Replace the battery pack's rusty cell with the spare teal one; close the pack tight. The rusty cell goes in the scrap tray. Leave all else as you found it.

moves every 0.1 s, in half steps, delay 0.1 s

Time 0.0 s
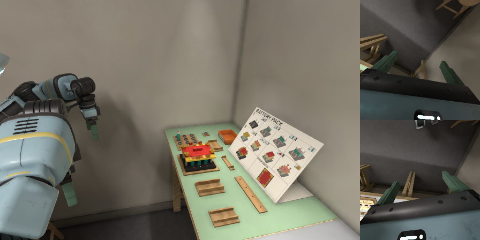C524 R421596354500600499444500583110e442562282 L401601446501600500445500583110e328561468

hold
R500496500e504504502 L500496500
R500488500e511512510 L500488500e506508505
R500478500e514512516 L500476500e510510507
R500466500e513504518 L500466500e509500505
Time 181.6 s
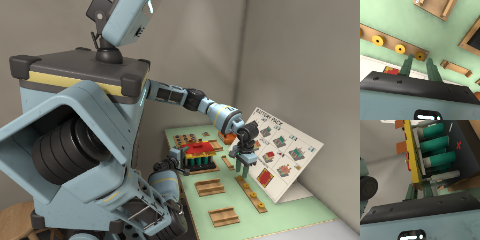C524 R508634467555500583498600501013e487619345 L571648430500600500464500593036e516572480

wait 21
R500504500 L500512500
R500512500 L500524500
R498514499 L500530500
R498514499 L500524500498500499479
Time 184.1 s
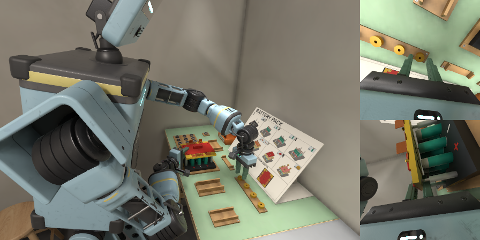C524 R508635467555500583498600501013e487619345 L571651430500600500464500593036e516574480

R500514500 L500514500
R500512500 L500506500
R500506500
R500502500
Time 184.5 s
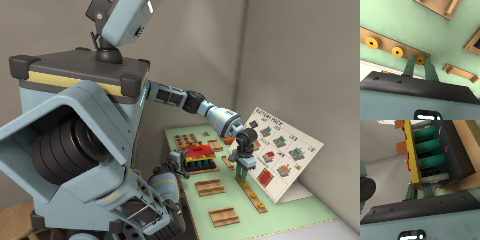C524 R508638467555500583499600501013e486619346 L571654430501600499464501593025e515575479

hold
hold
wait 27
R500502500500500500515 L500492500500490500500
L499478502500480500500
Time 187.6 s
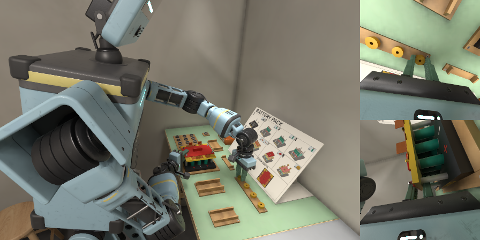C524 R508639467555500583499600501013e486619346 L571654430501600499464501593025e515575479

L498462504500472500500
L493458505500466500500
L490460511500462500500
R497500496 L484464517500462500500
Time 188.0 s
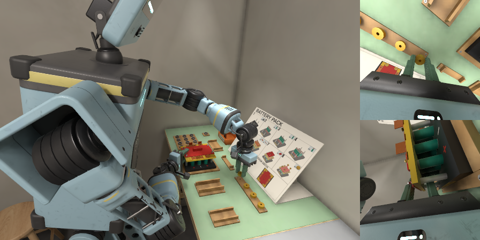C524 R508639467555500583499600501028e486619346 L570647431501600500446501584025e515572482

R488500480 L479468523499462502500
R475500462 L474470527499464502500
R469500452 L473472526500464500500
R469496448e497510449 L473472526502464501500
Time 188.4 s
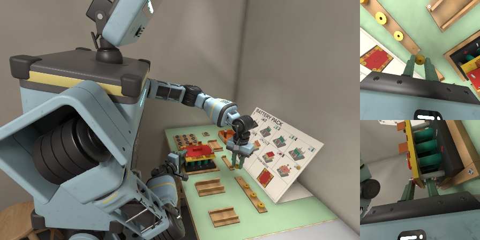C524 R506639463555500583499600501028e485621341 L566640435501600499425501566025e512569490

R480490435e506506437 L473472529501462503500
R493484422e511500422 L473472529499462502500
R507478409e516492409 L473472529500464500500
R520472402e522484403 L473472526500464500500
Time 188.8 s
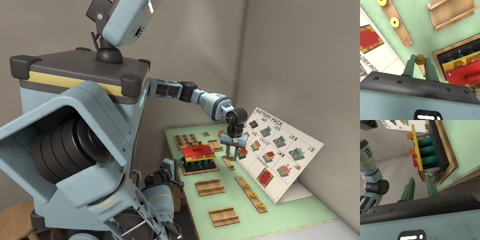C524 R501637448555500583499600501028e486622327 L560633442500600499409501542025e508567498

R535468403e526474403 L472476528500462500500
R549466411e528464408 L473476531500462500500
R564464421501500498500e531456419 L473476531500464500500
R571468429e530454430 L471482530501464503500
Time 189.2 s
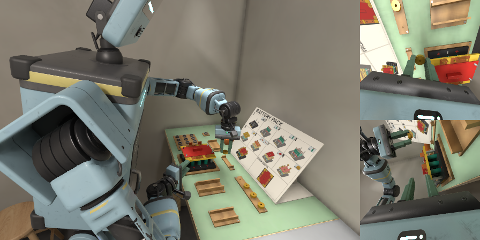C524 R508630427555500583498600501028e491616306 L554628448501600500401501515025e503564506

R563474445e523462444 L470488532501464503500
R545480461e515472463 L469488533500464500500e469486533
R525490479e508484481 L466492534500462500500
L469494533500464500500
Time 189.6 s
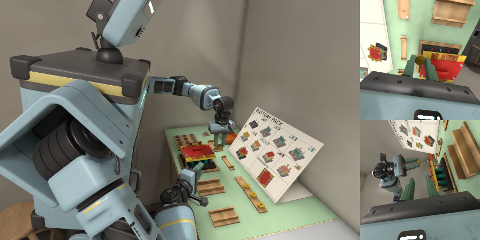C524 R521625415555500583499600501028e496608293 L547624455501600500401501487025e496562513

L474496527499472502500
L481498519499472502500
L491500509500448500500
L498500504500420500500
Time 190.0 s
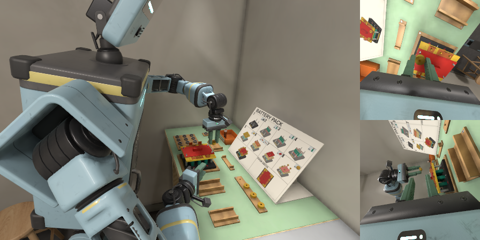C524 R522624414555500583499600501028e497607292 L541623461500600499407500463025e490561518

L500500500500408500500
L500502500500404500500
L500502500500404500500
L500502500500404500500e500502500
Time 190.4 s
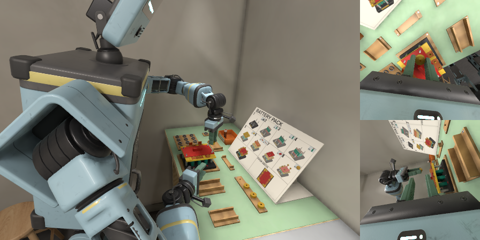C524 R522624414555500583499600501028e497607292 L541623461501600499448500414025e489562518

L500502500500404500500
L500500500500404500500
L500502500500402500500
L500502500500402500500
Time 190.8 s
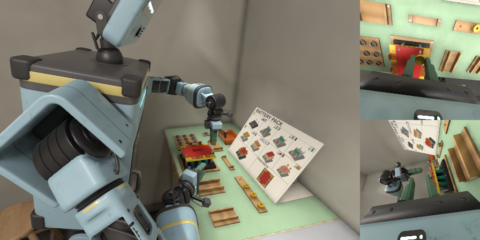C524 R522624414555500583499600501028e497607292 L541624461501600499518499402025e489564519

L500502500500404500500
L500500500500404500500e501502498
L498502499499404502500
L500502500499404502500
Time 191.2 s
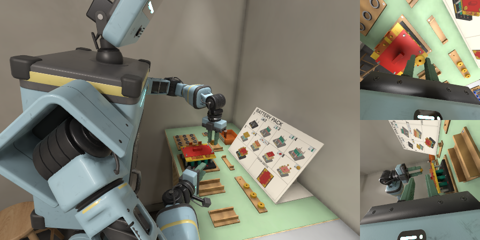C524 R522624414555500583499600501028e497607292 L541624461501600500579499439025e488565518

L500502500500404500500
L500500500500410500500
L500500500500444500500
L500500500500480500500
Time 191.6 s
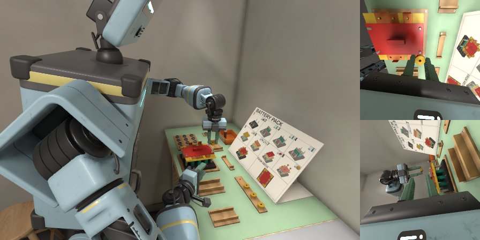C524 R522624414555500583499600501028e497607292 L541624461501600499600499505025e488567518

L500500500500496500500
hold
L500504500
L500522500
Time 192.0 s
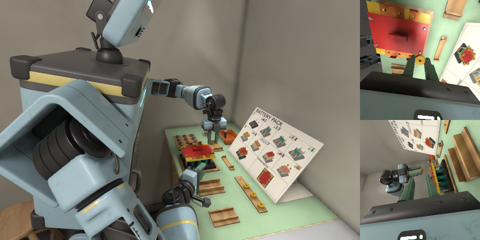C524 R522624414555500583499600501028e497607292 L541624461501600499599499514025e488568518

L501540498
L501540498
L502530501e502504496
L500524500
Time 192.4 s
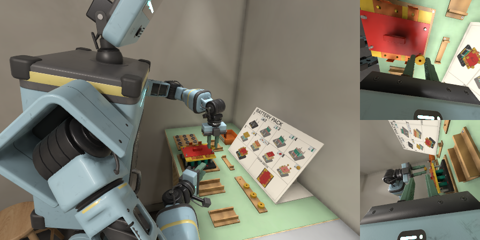C524 R522624414555500583499600501028e497607292 L541631461501600500599499514025e488570517

L500518500
L500512500
hold
hold
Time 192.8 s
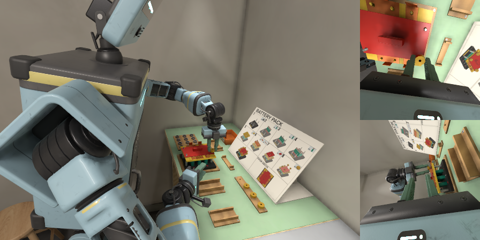C524 R522624414555500583499600501028e497607292 L541635461501600499599499514025e488571517

L500502500500546500500
L500502500500592500500
R500500500 L500502500500608500500
L500502500501610498500
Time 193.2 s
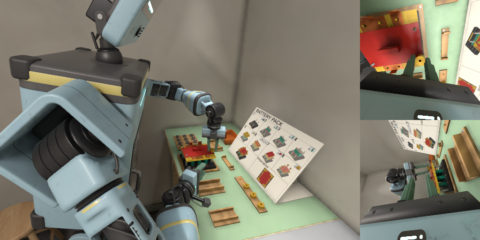C524 R522624414555500583499600501028e497607292 L541635461501600499596499471025e488570517

L500502500500610500500e504486502
L500502500500610500500
L500502500500610500500
L500502500500610500500
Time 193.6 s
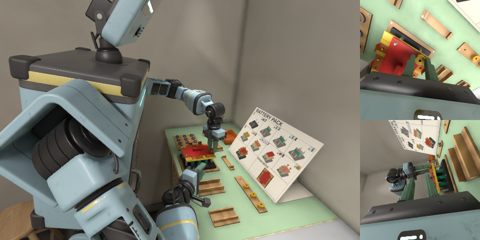C524 R522624414555500583499600501028e497607292 L541635461501600500544499410025e489568517

L500502500500610500500
L500502500500610500500e504486500
L500502500500610500500
L500502500500610500500
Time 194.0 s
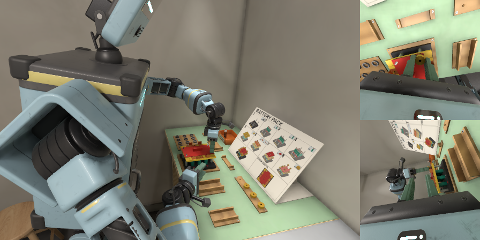C524 R522624414555500583499600501028e497607292 L541635461501600500464500407025e489566517

L500502500500610500500
L500502500500610500500
L501502498500608500500e506488501
L501502498500608500500
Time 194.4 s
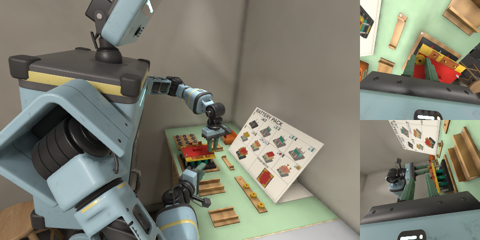C524 R522624414555500583499600501028e497607292 L541635461501600500407500464025e490564517

L501502498500610500500
L500502500500610500500
L501502498500610500500
L501502498500610500500
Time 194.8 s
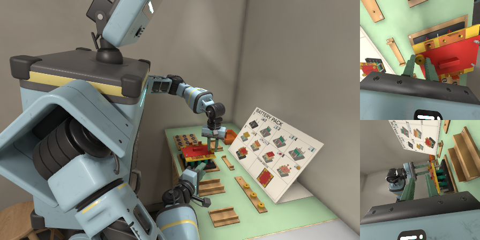C524 R522624414555500583499600501028e497607292 L541635461501600500410501543025e491562517

L501502498500610500500e505488498
L501502498500610500500
L501502498500610500500
L501502498500608500500
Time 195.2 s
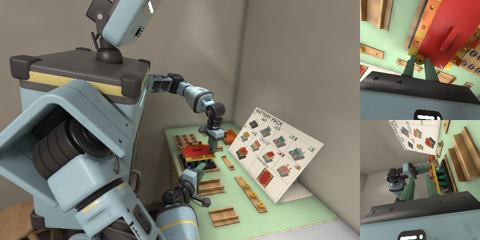C524 R522624414555500583499600501028e497607292 L542635461501600500471500596025e492560517

L501502498500608500500
L501502498500602500500e503488499
L500502500500564500500
L500502500500524500500
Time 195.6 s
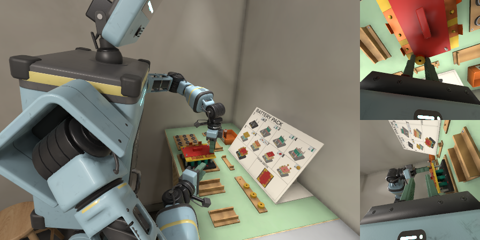C524 R522624414555500583499600501028e497607292 L542635461501600500545500590025e492559517

hold
hold
L500502500500454500510
L500502500500408500507
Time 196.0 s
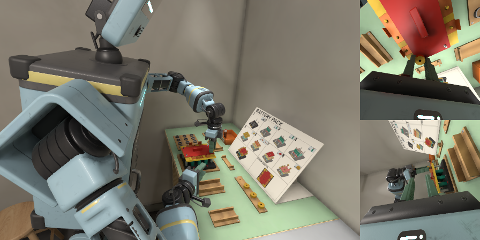C524 R522624414555500583499600501028e497607292 L542635461501600500545500589025e492558517

L500502500500390500500
L500502500500390500500
L500502500500390500500e499506502
L500500500500390500500
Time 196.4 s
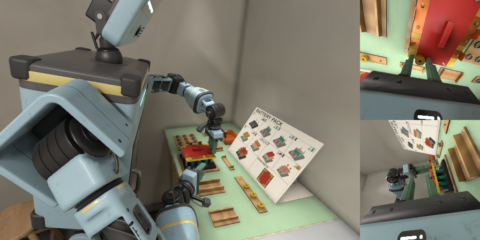C524 R522624414555500583499600501028e497607292 L541635461501600500468500595032e492560517

L500500500500390500500
L500498500500390500500
L500500500500392500500
L500502500500392500500e497504501
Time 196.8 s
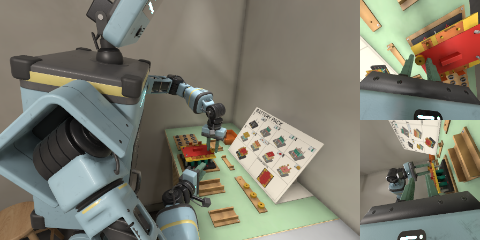C524 R522624414555500583499600501028e497607292 L541635461500600500408500540032e491562517

L500502500500392500500
L500500500500392500500
L500500500500392500500
L500500500500392500500
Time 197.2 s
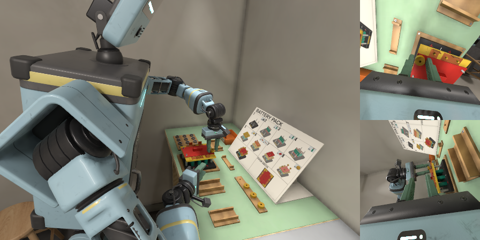C524 R522624414555500583499600501028e497607292 L541635461500600500408500461032e491564517

L500502500500392500500
L500500500500392500500e497504501
L500500500500392500500
L500500500500392500500
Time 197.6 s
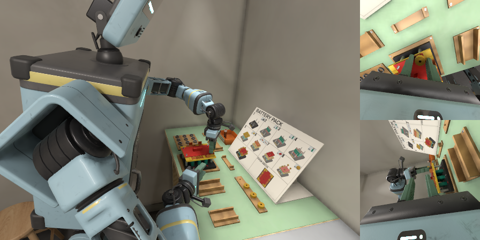C524 R522624414555500583499600501028e497607292 L542635461500600499465499406032e490566517

L498502499500392500500
L500502500500392500500
L500500500500392500500e498506499
L500500500500392500500
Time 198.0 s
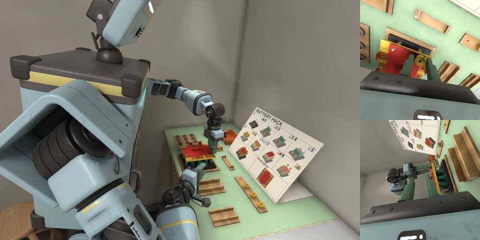C524 R522624414555500583499600501028e497607292 L541636461501600499544499410032e489568517

L500500500500392500500
L500502500499392502500
L500500500500392500500
L500500500502398501500e499506497
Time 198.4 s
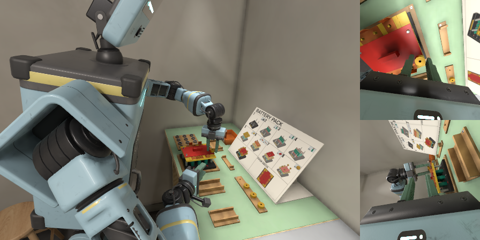C524 R522624414555500583499600501028e497607292 L541636461501600499596499471032e488570517

L500502500500430500500
L500500500500468500483
hold
L500500500500512500500
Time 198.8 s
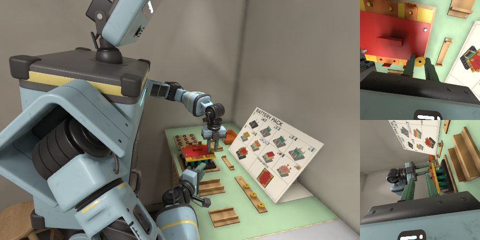C524 R522624414555500583499600501028e497607292 L541636461501600500599499514025e487571517

L500500500500552500500
L500500500500588500500
L500500500500606500500
L500500500500608500500e506484501
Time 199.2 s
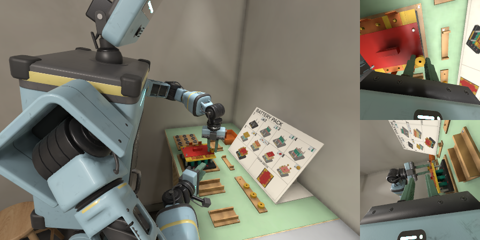C524 R522624414555500583499600501028e497607292 L541636461501600499595499468025e488571517

L500500500500608500500
L500500500500608500500
L500500500500608500500
L500500500500610500500
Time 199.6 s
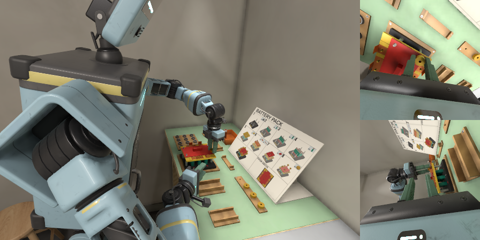C524 R522624414555500583499600501028e497607292 L541636461501600499542499409025e489568517

L500500500500610500500
L500500500501610498500e506486501
L500500500501608498500
L500500500500608500500
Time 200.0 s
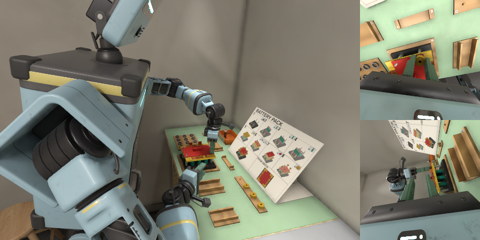C524 R522624414555500583499600501028e497607292 L541636461501600499461500408025e489566517

L500500500500608500500
L500498500500608500500
L500498500500610500500e505486498
L500500500501610498500
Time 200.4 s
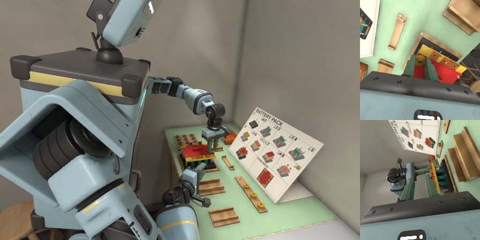C524 R522624414555500583499600501028e497607292 L541636461500600499406500465025e490565517

L500500500501608498500
L500500500500608500500
L500500500500608500500
L500500500500610500500
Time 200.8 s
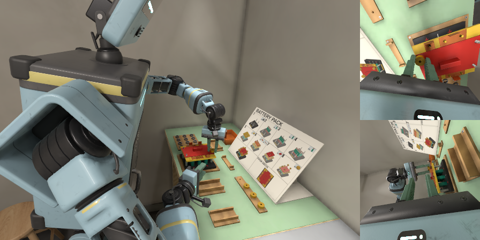C524 R522624414555500583499600501028e497607292 L541636461501600500410501544025e491563517

L500500500500610500500e504486500
L500500500500608500500
L500500500500608500500
L500498500500608500500
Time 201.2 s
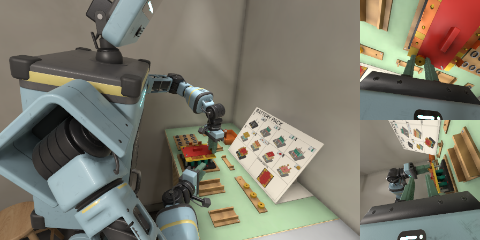C524 R522624414555500583499600501028e497607292 L541636461501600500471500596025e492560517

L500498500500608500500
L500500500500602500500
L500498500500564500500e503490499
hold
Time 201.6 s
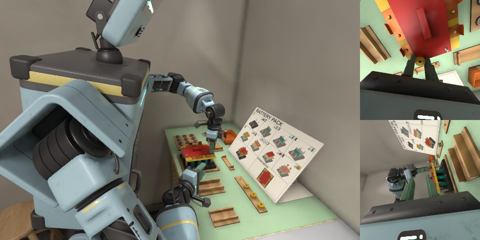C524 R522624414555500583499600501028e497607292 L541636461501600500545500589025e492559517

L500498500500504500500
hold
hold
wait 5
L500496500500454500510
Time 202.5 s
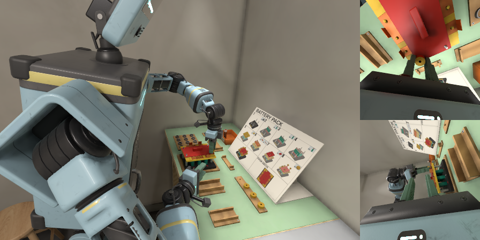C524 R522624414555500583499600501028e497607292 L541636461501600500548500587025e492559517

L500496500500408500508
L500498500500394500500
L500502500500392500500
L500502500500392500500e500504500
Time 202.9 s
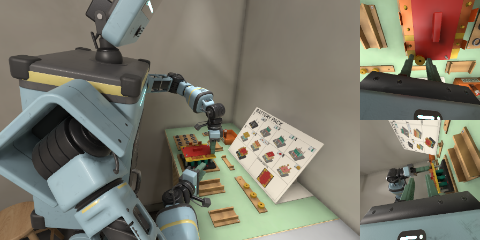C524 R522624414555500583499600501028e497607292 L541635461501600500497500600033e492560517

L500500500500392500500
L500498500500392500500
L498500499500390500500
L498502499500392500500
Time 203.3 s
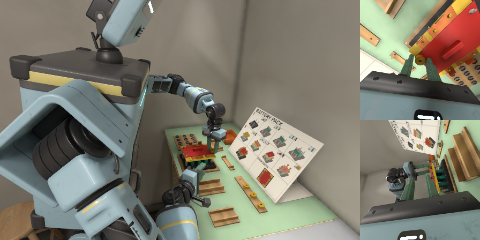C524 R522624414555500583499600501028e497607292 L542635461501600500425500566033e491561517

L500500500500392500500e497504501
L500500500500392500500
L500500500500392500500
L500502500500392500500
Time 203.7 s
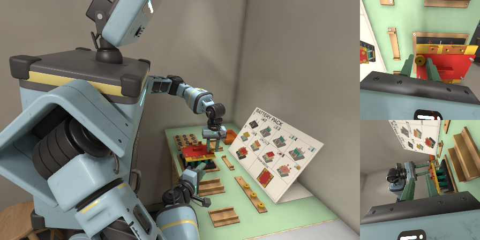C524 R522624414555500583499600501028e497607292 L541635461500600500400500491033e491563517

L502500501501392498500
L500500500501392498500e497504501
L500500500500392500500
L500500500500392500500
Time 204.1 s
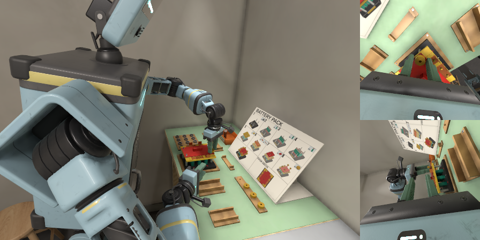C524 R522624414555500583499600501028e497607292 L541636461501600500439500421033e490565517

L500500500500390500500
L501498498498392499500
L500500500500392500500e497506501
L500500500500392500500
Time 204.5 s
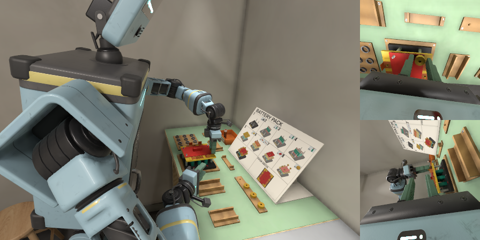C524 R522624414555500583499600501028e497607292 L542635461501600499515499401033e489568517

L500500500500392500500
L500500500500392500500
L500500500500392500500
L500500500500392500500e498506499
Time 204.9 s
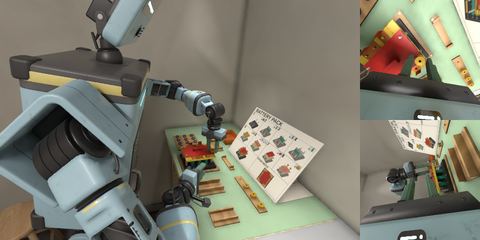C524 R522624414555500583499600501028e497607292 L542635461501600499583499444033e488570517

L500500500500398500500
L500500500500430500500
L500502500500468500483
L500500500500494500500
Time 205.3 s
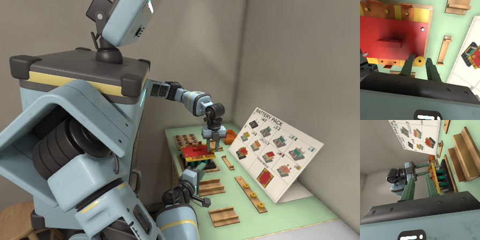C524 R522624414555500583499600501028e497607292 L541636461501600500600499510033e488571517

L500500500500512500500
L500500500500550500500
L500500500500588500500
L500500500500606500500
